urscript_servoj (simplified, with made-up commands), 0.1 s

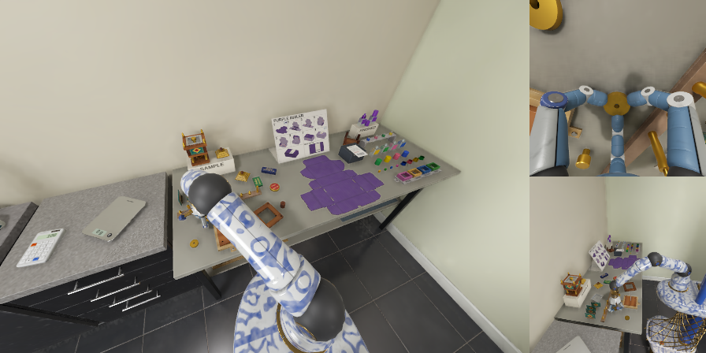R joints -38 57 -14 77 16 48 20, 546 275 0, -1 0 -100, 100 -1 -1, 29, tips 0 -24 132, 19 11 132, -19 11 132. Torso joints 582. Base. Camera 19 129 759, 68 -19 -70, -27 -96 0
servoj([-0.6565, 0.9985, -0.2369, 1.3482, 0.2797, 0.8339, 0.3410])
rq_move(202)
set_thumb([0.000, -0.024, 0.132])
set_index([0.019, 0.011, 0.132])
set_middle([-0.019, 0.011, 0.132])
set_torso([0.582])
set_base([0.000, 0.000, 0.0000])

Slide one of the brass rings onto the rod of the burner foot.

servoj([-0.6618, 0.9511, -0.2426, 1.3764, 0.2725, 0.8525, 0.3425])
rq_move(229)
set_thumb([0.000, -0.017, 0.128])
set_index([0.010, 0.006, 0.127])
set_middle([-0.010, 0.006, 0.126])
